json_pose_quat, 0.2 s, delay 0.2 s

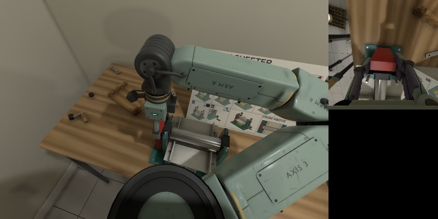R 476 24 939, 0 0 -100, 98 -18 0, 58. Base. Head 2 52. Camera 231 2 1340, 62 2 -79, 3 -100 0
{"arm": {"position": [0.476, 0.024, 0.939], "rotation": [0.001, 0.768, 0.640, -0.002], "gripper": 0.058}, "base": [0.000, 0.000, 0.000], "head": [0.027, 0.907]}

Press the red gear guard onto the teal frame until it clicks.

{"arm": {"position": [0.477, 0.024, 0.941], "rotation": [-0.002, 0.768, 0.640, -0.005], "gripper": 0.068}}
